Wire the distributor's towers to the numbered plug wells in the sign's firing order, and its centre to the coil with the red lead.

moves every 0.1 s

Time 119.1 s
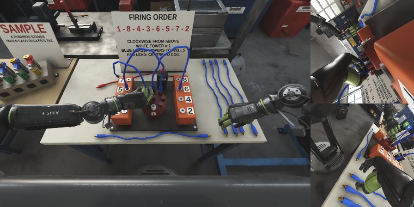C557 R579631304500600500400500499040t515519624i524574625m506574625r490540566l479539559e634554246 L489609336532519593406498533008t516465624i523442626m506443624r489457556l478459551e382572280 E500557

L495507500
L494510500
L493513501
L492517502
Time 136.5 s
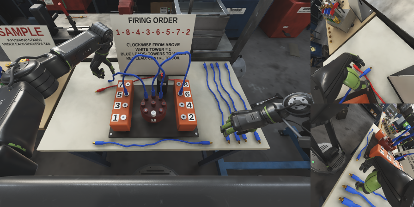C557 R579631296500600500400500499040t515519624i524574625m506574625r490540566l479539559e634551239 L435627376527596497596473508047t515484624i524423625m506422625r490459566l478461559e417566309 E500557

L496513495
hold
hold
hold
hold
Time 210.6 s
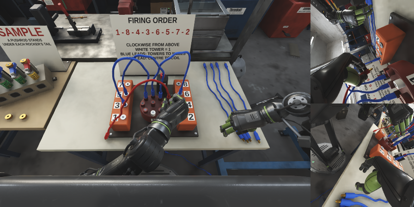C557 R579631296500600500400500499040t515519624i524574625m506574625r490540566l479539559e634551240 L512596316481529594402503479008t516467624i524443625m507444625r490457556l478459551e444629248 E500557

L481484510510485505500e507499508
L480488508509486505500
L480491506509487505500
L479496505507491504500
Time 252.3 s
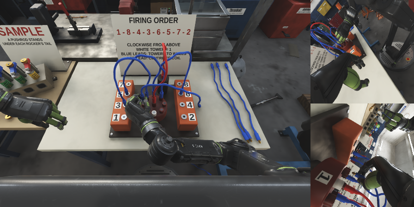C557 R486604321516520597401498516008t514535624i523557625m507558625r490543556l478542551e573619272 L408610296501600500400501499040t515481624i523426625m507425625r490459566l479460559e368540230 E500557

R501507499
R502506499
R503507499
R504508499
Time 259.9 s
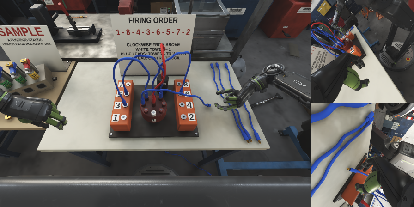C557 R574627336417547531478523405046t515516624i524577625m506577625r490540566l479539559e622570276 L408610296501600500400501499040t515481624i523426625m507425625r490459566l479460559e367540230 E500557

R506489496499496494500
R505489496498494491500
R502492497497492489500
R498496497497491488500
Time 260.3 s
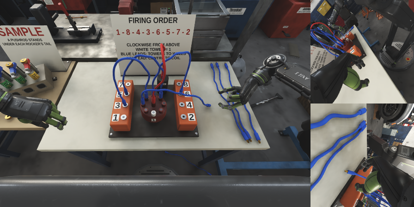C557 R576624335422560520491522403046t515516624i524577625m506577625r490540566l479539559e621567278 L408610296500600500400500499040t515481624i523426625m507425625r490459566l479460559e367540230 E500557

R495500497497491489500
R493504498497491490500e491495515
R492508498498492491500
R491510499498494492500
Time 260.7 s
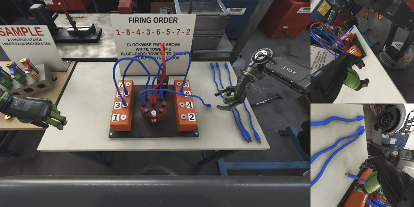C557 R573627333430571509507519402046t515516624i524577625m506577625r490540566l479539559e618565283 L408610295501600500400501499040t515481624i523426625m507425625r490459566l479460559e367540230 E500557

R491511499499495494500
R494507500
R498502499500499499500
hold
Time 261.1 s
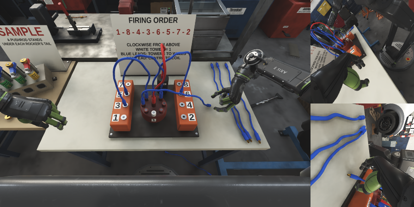C557 R571629333433574506511517402046t515516624i524577625m506577625r490540566l479539559e616566286 L408610295501600500400501499040t515481624i523426625m507425625r490459566l479460559e367540230 E500557

hold
hold
R496506500t500505500i500495500m501495500
R491513500
R490515500500500499500i500495500m500495500
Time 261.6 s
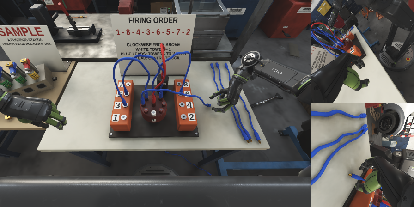C557 R569632334433574506511518402039t515519624i524574625m507574625r490540566l479539559e615568287 L408610295501600500400501499040t515481624i523426625m507425625r490459566l479460559e367540230 E500557

R491513500t500504500i500495500m500495500
R494508500t500504500i500495500m500495500
R497504499i500495500m500495500
R499502499t500504500i500495500m500495500
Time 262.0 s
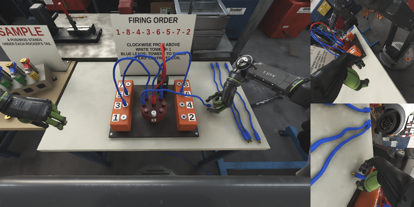C557 R566637334434575506511517402029t515524624i524568625m506568625r490540566l479539559e613570288 L408610295501600500400501499040t515481624i523426625m507425625r490459566l479460559e367540230 E500557

Rt500504500i500495500m500495500
R500499499500501500500t500504500i500495500m500495500
Rt500504500i500495500m500495500
Rt500504500i500495500m500495500
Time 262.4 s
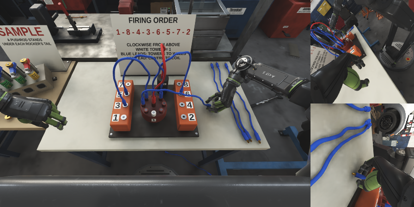C557 R566637334434575506510517402020t515527624i524563625m506563625r490540566l479539559e613570288 L408610295501600500400501499040t515481624i523426625m507425625r490459566l479460559e367540230 E500557

Rt500504500i500495500m500495500
Rt500504500i500494500m500495500
Rt499500500i500494500m500495500
Ri500494500m500500499
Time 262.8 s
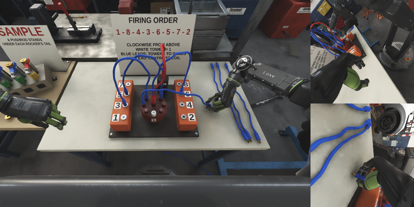C557 R566637334434575506510517402012t515530625i524556626m507558626r490540566l479539559e613570288 L408610295501600500400501499040t515481624i523426625m507425625r490459566l479460559e367540230 E500557

Rt500507498i499498498m500498498
Rt501514496i499497498m499496498r500500498l500501498
Rt502519494i498496497m499493497r500500497l501500497
Rt502516495
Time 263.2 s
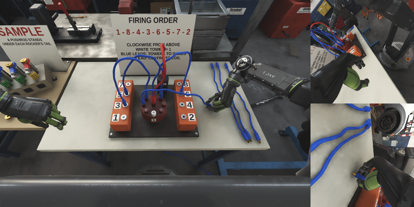C557 R566637334434575506510517402010t515532624i524556625m506558625r490540564l479539558e613570288 L408610295501600500400501499040t515481624i523426625m507425625r490459566l479460559e367540230 E500557

Rt502514496i498493497r500500497l501500497
Ri499492497r500500497
Rl500500498
Rt501514496r500500497l500500498
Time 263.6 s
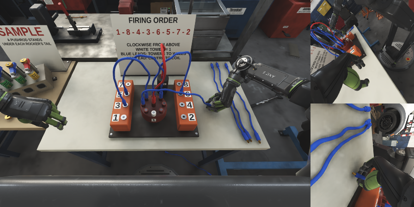C557 R566637334434575506510517402009t516532624i524556625m506557625r490540561l479539555e613570288 L408610295501600500400501499040t515481624i523426625m507425625r490459566l479460559e367540230 E500557

hold
Rr500501497l500501498
Rt501516495i498491497m500492497
R499491498501502503500t503530488i496485494m499486493l500501499
R497482497501504506500t506543476i495477489m499479488r499502499l500501499
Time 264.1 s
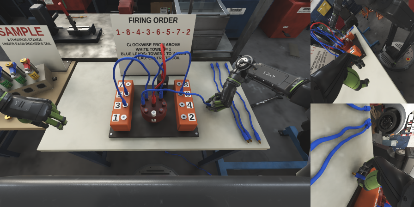C557 R565636334433574507509518402009t515532624i524556625m506557625r490541558l479540552e614569287 L408610295501600500400501499040t515481624i523426625m507425625r490459566l479460559e367540230 E500557

R494476495501507509500t506545474i495476488m499478487
R489475494501509511500i496475487l500501499
R486476493502510512500i496474486r500501499
R483476492502510513500
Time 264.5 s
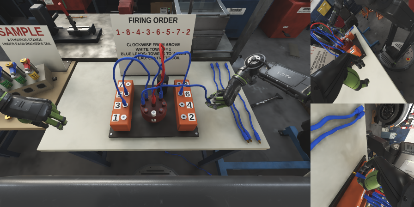C557 R560625332424563518494520402007t516534623i523556625m505556625r490542557l478541551e620568281 L408610295501600500400501499040t515481624i523426625m507425625r490459566l479460559e367540230 E500557

R480476492501510514500
R478477492501510514500
R478476492501510513500
R478476491500510513500
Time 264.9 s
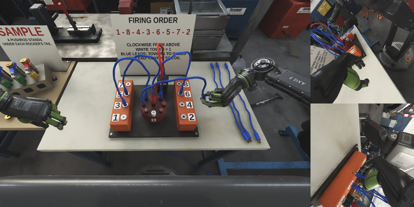C557 R551614329417546531475518405006t516534623i523556625m505556625r490543556l478541551e624567273 L408610296501600500400501499040t515481624i523426625m507425625r490459566l479460559e367540230 E500557

R477476491500509514500
R477476491500509514500
R477476490500509513500
R478477491500510513500
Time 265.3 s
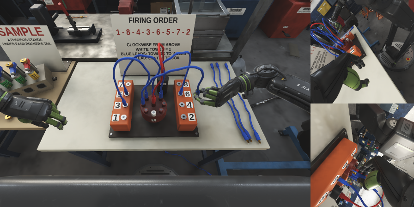C557 R540603326415530543458511410006t516534623i523556625m505556625r490543556l478541551e627567266 L408610296501600500400501499040t515481624i523426625m507425625r490459566l479460559e367540230 E500557

R480481492500509512500
R482487494500508511500
R484494496500506510500
R487500499500505508500
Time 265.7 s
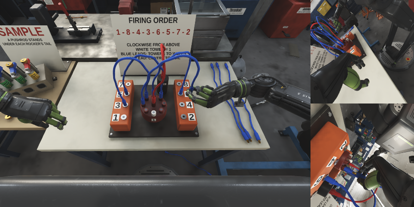C557 R532597324417516553446502416006t516534624i523556625m505556625r490543556l478541551e629568263 L408610296501600500400501499040t515481624i523426625m507425625r490459566l479460559e367540230 E500557

R492502500
hold
Rt505543475
hold
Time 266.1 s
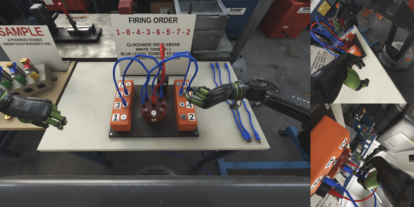C557 R530598324418513555444500417006t516534624i523556625m505556625r490543556l478541551e628569263 L408610296501600500400501499040t515481624i523426625m507425625r490459566l479460559e367540230 E500557

hold
R499510499e499501503
R498520499499500499500
R497522499498500498500
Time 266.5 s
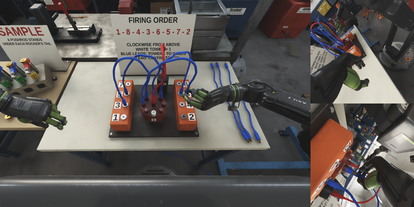C557 R529602324418514555444500417006t515534624i523556625m505556625r490543556l478541551e627570264 L408610296501600500400501499040t515481624i523426625m507425625r490459566l479460559e367540230 E500557

R498521499498500498500
R499519499
R500516499499500499500
R500513499
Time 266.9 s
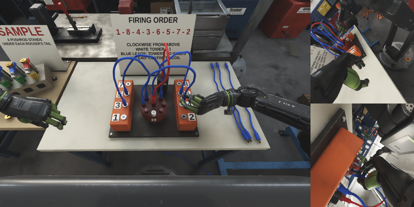C557 R529611324418517555444499417006t515534624i523556625m505556625r490543556l478541551e626574265 L408610296501600500400501499040t515481624i523426625m507425625r490459566l479460559e367540230 E500557

R500509499
R501506499
R501506499
R501507501t504543475i495474486
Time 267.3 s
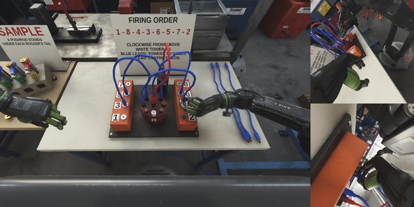C557 R529614324418517555444499417006t515534623i523556625m505556625r490543556l478541551e625575266 L408610296501600500400501499040t515481624i523426625m507425625r490459566l479460559e367540230 E500557

R502508502
R503508502
hold
hold
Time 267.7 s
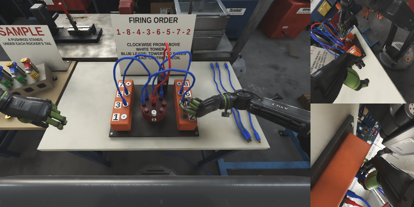C557 R529616325418516554445499417006t514535623i523556625m505556625r490543556l478542551e625576267 L408610296501600500400501499040t515481624i523426625m507425625r490459566l479460559e368540231 E500557

hold
R503503502500501499500
hold
hold
R504506504
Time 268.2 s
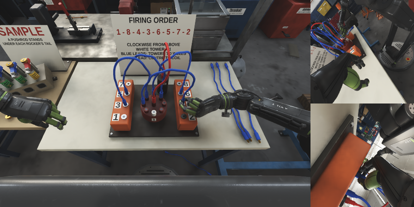C557 R529616325418517555445499417006t514535623i523556625m505556625r490543556l478541551e625576267 L408610296501600500400501499040t515481624i523426625m507425625r490459566l479460559e368540231 E500557

R505509505
R506512505
R507514506t508543474i495475487m500477486
R508516507
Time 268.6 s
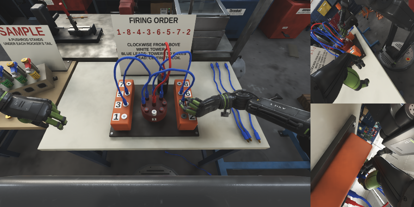C557 R529617326417516554445499416006t514535623i523557626m505557625r490543556l478541551e625577268 L408610296501600500400501499040t515481624i523426625m507425625r490459566l479460559e368540231 E500557

R509518508
R509515509
hold
R508514508499502496500
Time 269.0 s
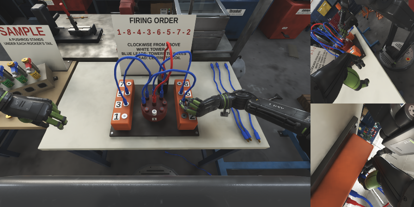C557 R530618327417515553446498416006t514537622i524558626m505557625r490543556l478541551e624578269 L408610296501600501400501499040t515481624i523426625m507425625r490459566l479460559e368540232 E500557

R507514507
R507514506
R506513504500502498500
R505509503
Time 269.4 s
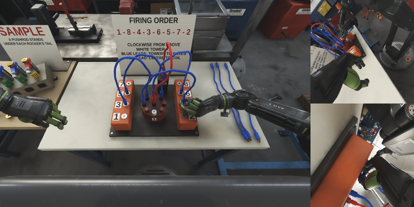C557 R530618326417515554445498416006t513537622i524558626m505557625r490543556l478541551e624578269 L408610296501600500400501499040t515481624i523426625m507425625r490459566l479460559e368541232 E500557

R504504502
R502500501
R501496499
R501496499
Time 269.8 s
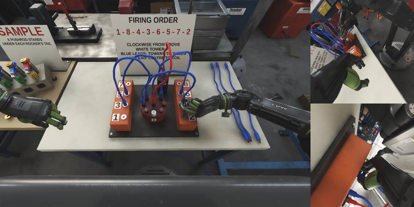C557 R529617325418517555444499417006t516536623i525558626m505557625r490543556l478541551e625577266 L408610296501600500400501499040t515481624i523426625m507425625r490459566l479460559e367540230 E500557

hold
R501497499
hold
Rt503533484i495480491m499483490 L501499497500499500500
R501499499t501512496i498493498m500494497 L501500487499495501500
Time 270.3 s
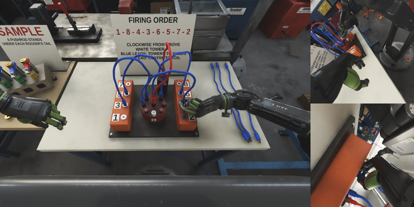C557 R529616325418517555444499417006t517536623i526558626m508557625r490543556l478541551e625576266 L408610295501600500400500497040t515481624i523426625m507425625r490459566l479460559e367540229 E500557

Rt500499500i499501500m499501500 L501502476498491501500
Rt499497500i499503500m497503500 L501505469496488501500
R501500499t499496500i500505500m499504500 L501508466495485502500
R503499498t499484500i500517499m499517499r500499502l500499501 L500510467495484502500
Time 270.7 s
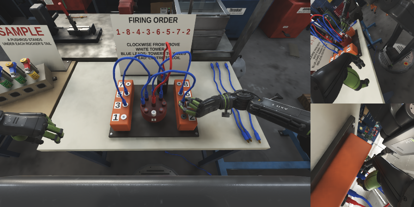C557 R529616325418517555444499417015t517532623i525562626m506561625r490543556l478541551e625576266 L408613281498600493403497478040t515481624i523426625m507425625r490459566l479460559e371529220 E500557

R505497496t498484501i499517499r500498506l500498505 L499512470495484502500
R511493491497502498500t499489501i498511499m500511500r500499504l500499504 L499515473495483502500
R518489486494503496500t499497501i499502500r500499503l500499503 L498516475495483503500
R524486480490505494500r500500502l501500502 L497517477495483503500
